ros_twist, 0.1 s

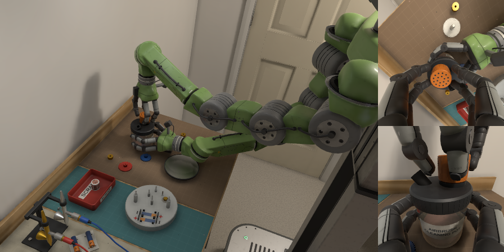R 678 45 51, 99 -4 -12, -4 -100 0, 73, tips 19 -44 147, 18 45 146, -18 46 146, -18 -45 146. L 669 28 128, 0 0 -100, -80 60 0, 40, tips 18 28 147, 18 -28 147, -18 -28 147, -18 28 147. Base. Camera 264 901 828, 20 -77 -60, -93 -34 12

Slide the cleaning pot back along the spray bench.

right_twist: {linear: {x: 0.000, y: 0.000, z: 0.000}, angular: {x: 0.00, y: 0.00, z: 0.00}}
right_gripper: {position: 0.058}
right_thumb: {thumb_x: 0.000, thumb_y: 0.000, thumb_z: 0.000}
right_index: {index_x: 0.000, index_y: 0.000, index_z: 0.000}
right_middle: {middle_x: 0.000, middle_y: 0.000, middle_z: 0.000}
right_ring: {ring_x: 0.000, ring_y: 0.000, ring_z: 0.000}
left_twist: {linear: {x: 0.000, y: 0.000, z: 0.000}, angular: {x: 0.00, y: 0.00, z: 0.00}}
left_gripper: {position: 0.030}
left_thumb: {thumb_x: 0.000, thumb_y: 0.000, thumb_z: 0.000}
left_index: {index_x: 0.000, index_y: 0.000, index_z: 0.000}
left_middle: {middle_x: 0.000, middle_y: 0.000, middle_z: 0.000}
left_ring: {ring_x: 0.000, ring_y: 0.000, ring_z: 0.000}
cmd_vel: {linear: {x: 0.000, y: 0.000}, angular: {z: 0.00}}
